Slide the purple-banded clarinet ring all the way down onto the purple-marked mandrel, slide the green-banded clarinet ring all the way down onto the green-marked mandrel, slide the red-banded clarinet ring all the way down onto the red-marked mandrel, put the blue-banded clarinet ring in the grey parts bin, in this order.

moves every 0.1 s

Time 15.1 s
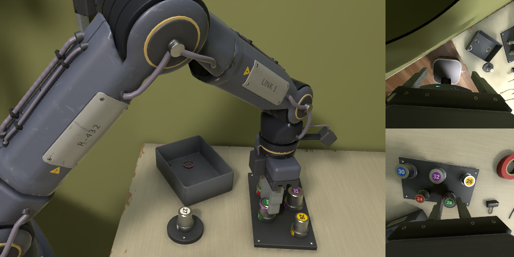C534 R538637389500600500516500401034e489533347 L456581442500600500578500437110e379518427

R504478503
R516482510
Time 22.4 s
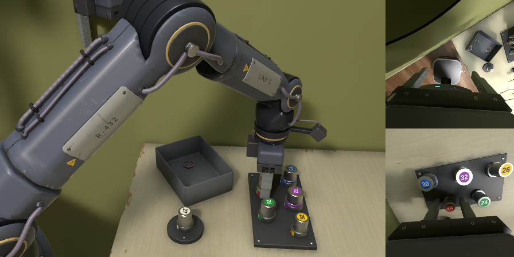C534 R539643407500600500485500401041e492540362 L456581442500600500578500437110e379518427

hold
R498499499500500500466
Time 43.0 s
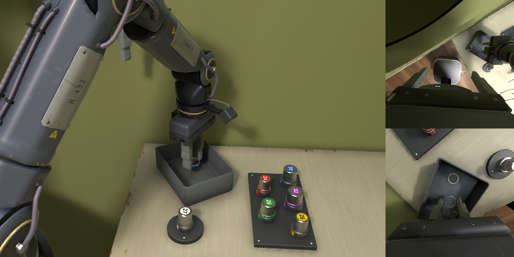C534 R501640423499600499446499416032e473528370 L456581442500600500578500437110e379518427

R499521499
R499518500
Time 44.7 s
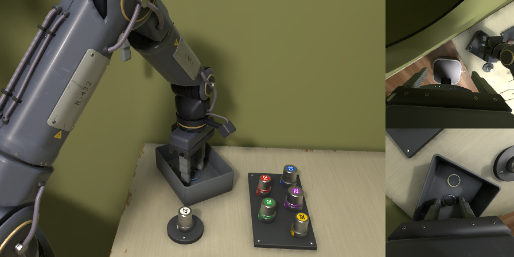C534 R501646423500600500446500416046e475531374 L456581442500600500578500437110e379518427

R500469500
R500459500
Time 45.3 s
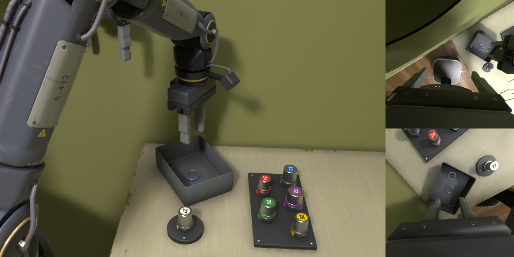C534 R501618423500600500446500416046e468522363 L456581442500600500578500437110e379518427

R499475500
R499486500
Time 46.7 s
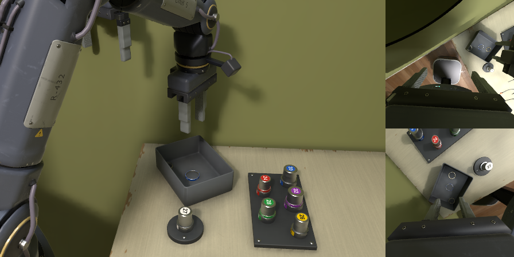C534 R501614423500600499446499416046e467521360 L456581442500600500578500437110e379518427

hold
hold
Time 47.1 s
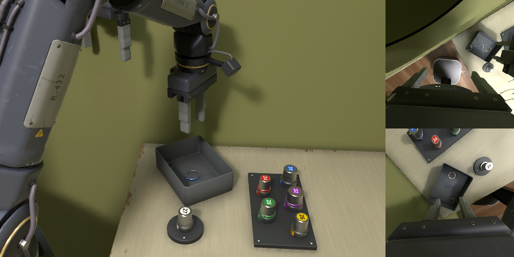C534 R501614423500600499446500416046e467521360 L456581442500600500578500437110e379518427

hold
hold
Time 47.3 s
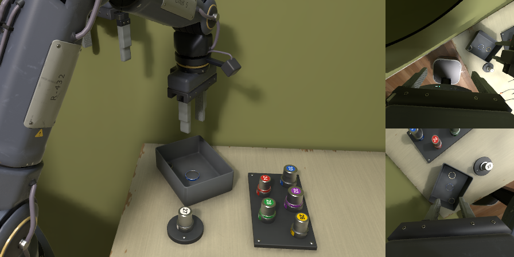C534 R501614423500600499446500416046e467521360 L456581442500600500578500437110e379518427

done
